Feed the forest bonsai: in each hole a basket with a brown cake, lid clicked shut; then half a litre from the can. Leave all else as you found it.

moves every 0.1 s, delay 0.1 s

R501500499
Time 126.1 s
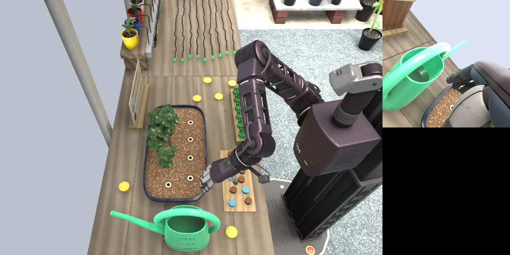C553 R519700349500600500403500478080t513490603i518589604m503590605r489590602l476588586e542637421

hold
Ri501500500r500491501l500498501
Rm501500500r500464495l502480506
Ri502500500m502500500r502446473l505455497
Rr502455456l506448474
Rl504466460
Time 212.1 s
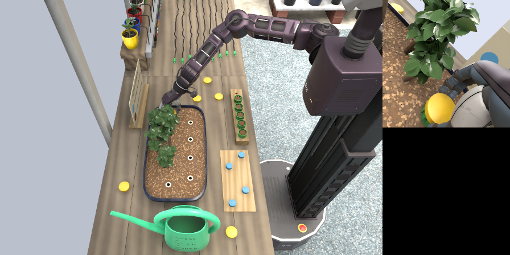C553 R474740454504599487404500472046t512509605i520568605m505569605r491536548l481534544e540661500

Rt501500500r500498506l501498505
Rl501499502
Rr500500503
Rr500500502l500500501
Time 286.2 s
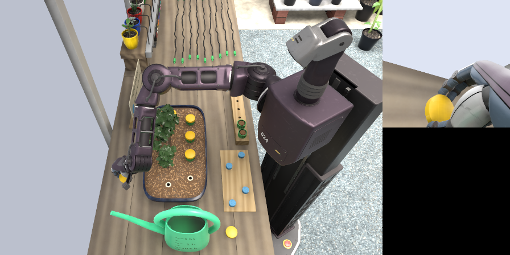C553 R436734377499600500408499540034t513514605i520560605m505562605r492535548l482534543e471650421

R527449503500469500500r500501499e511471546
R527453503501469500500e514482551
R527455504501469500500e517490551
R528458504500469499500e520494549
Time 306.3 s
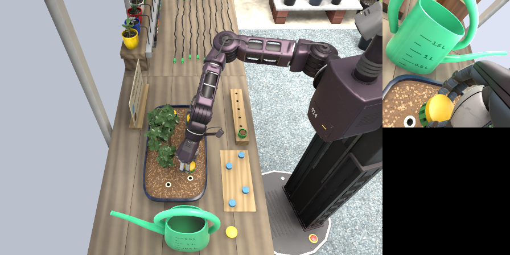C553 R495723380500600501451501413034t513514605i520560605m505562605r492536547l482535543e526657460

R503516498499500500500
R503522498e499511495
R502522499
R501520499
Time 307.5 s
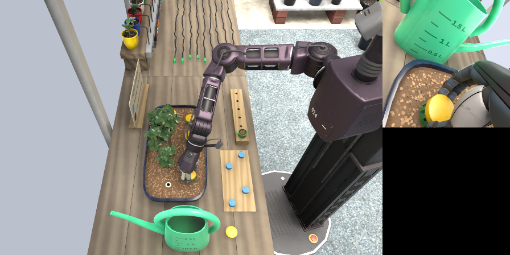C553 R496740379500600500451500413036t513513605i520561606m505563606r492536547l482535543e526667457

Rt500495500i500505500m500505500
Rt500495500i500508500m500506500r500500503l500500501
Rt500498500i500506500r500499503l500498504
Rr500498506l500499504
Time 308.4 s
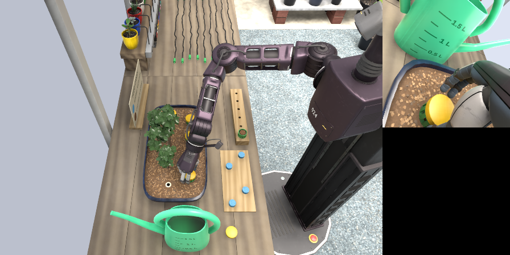C553 R495740379500600500451500413047t513509605i520569606m506569605r492534555l481533548e526667457

Rr500500501l501499502
R501495499t500499500i500501500m500501500
R501485499l501500501
R508480493501502500500
R519480482501504500500
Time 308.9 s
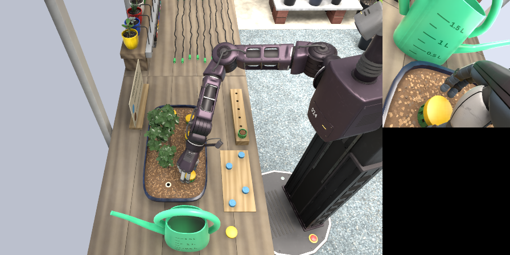C553 R495736379500600500451500413048t513509605i520570606m506570605r492534555l482533550e526665457

R529489471501505500500
R535499464501506500500e497509476
R539508461501506500500e498515470
R540511461500506500500e500519467
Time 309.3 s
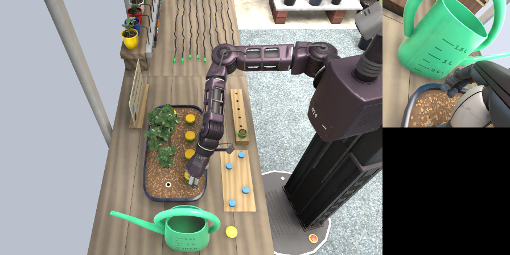C553 R509734366500600501444501417049t513509605i520570606m506570605r492534555l482533550e525667448

R540514463500506500500e502521465
R539515464500506500500e504521463
R538517463499506500500
R535518460499506500500
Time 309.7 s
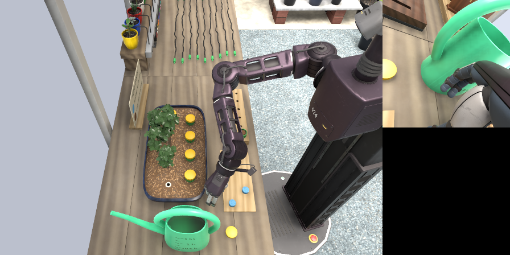C553 R523739353501600501438501422049t513509605i520570606m506570605r492534555l482533550e527676433

R526518460499506500500
R514516462499505500500
R506512468499504501500
R504507477500503501500e510505475
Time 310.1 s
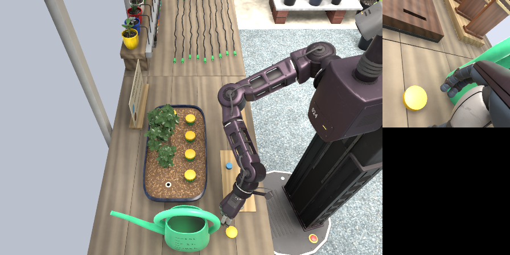C553 R532746338501600500432501427049t513509605i520570606m506570605r492534555l482533550e534685418

R503504486500502501500e506501484
hold
hold
hold
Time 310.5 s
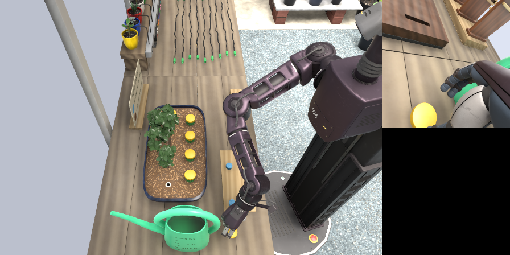C553 R533748333500600500430500429049t513509605i520570606m506570605r492534555l482533550e535685414

hold
hold
R501509500
R501518499
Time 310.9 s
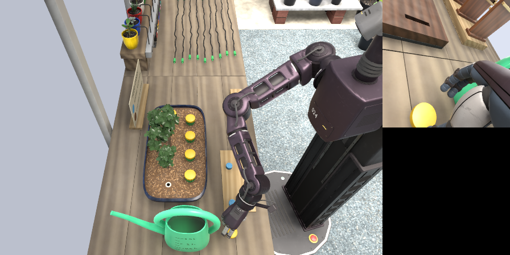C553 R533749333500600500430500429049t513509605i520570606m506570605r492534555l482533550e535686414

R501523499e509517499
R500521499e511520501
R501517500e510519502
R501513500e508515502
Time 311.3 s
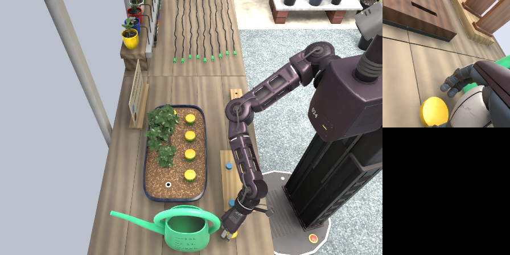C553 R533757333500600500430500428049t513509605i520570606m506570605r492534555l482533550e539693414

R501507500
hold
R501500500500500500500
R501500500t500505500i500496500m500495500
hold
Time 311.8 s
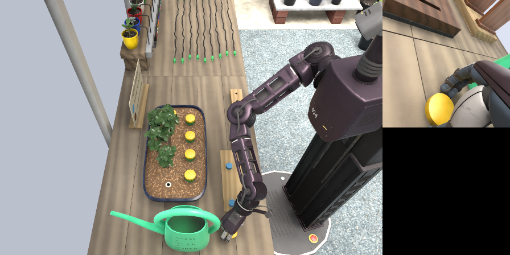C553 R533759333500600500430500428048t513509605i520569606m506569605r492534555l482533550e541695414

Ri500496500m500495500
Rt500504500i500494500m500495500
Rt500504500i500494500m500495500
Rt500499500i500494500m500499500
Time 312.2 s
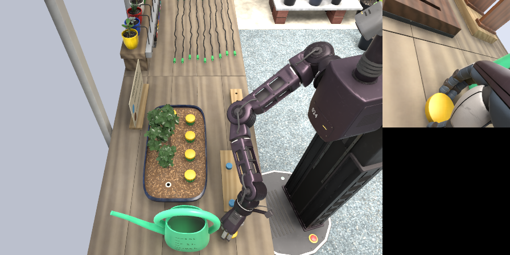C553 R533759333500600500430500428038t513513605i520563606m506564606r492534555l482533550e540695414

Rt500501500i500498500m500499500
Rt500508499i499497499m500496499r500500499
Rt501516497i499494498m499493498r500500497l500500498
Rt501519496i499492498m499492497
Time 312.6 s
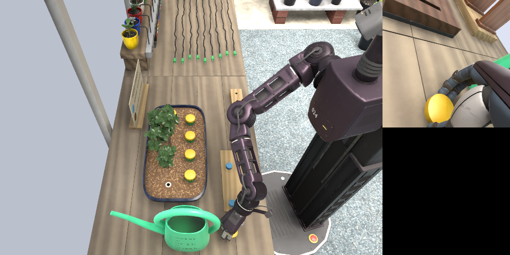C553 R533759333500600500430500428036t512514605i520562605m505563605r492534554l482533549e540695414

hold
Ri499491498m500491497r500500498l500500498
Rr500500498
Rr500500498l501500498
hold
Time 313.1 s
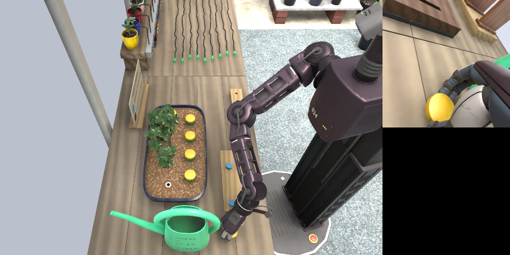C553 R533759333500600500430500428035t512515604i520561605m505563605r492534551l483533546e540695414

Rm500491498r500500498l500501498
R501495500
R501486501500498500500
R501477509500494500500r499501498l500501498
R502471521500489499500
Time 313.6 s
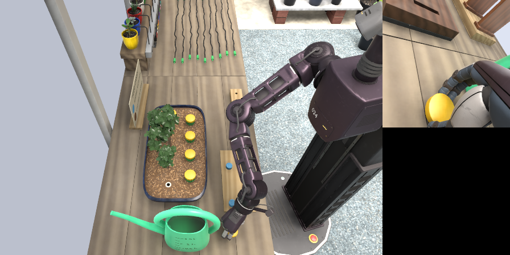C553 R533754334500600500433500426035t512514604i520561605m505563605r492534549l482534544e538692417

R503468532500485499500
R504468539501483499500e478471544
R505469542501482499500r500501499
R505470544501481498500
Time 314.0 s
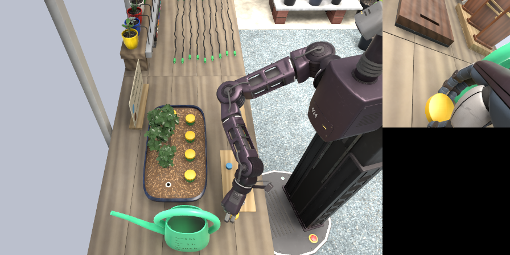C553 R534740351501600501454501411035t512514604i520561605m505562605r491535547l482535543e529682433

R505471544501481498500
R505471545501481499500
R505472545501481499500
R505473545501482499500e502462545
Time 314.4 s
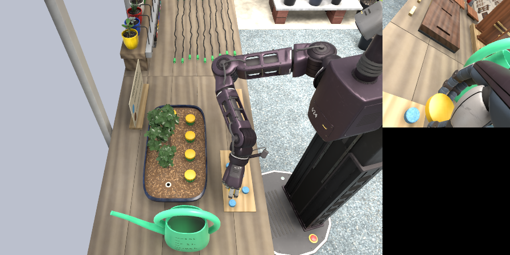C553 R535730367502600502475502403035t512514604i520561605m505562605r491536547l482535543e526669453

R505475546501482499500e506460544
R505476548501481499500e512465547
R506481548500481499500
R508486549499482500500
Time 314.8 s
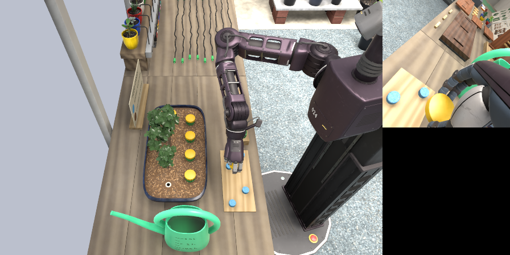C553 R536721386502600502500502400035t512514604i520561605m505562605r491536547l482535543e530656471

R512495551499483500500
R515501551500484500500
R517507549500485500500
R519512548500486500500
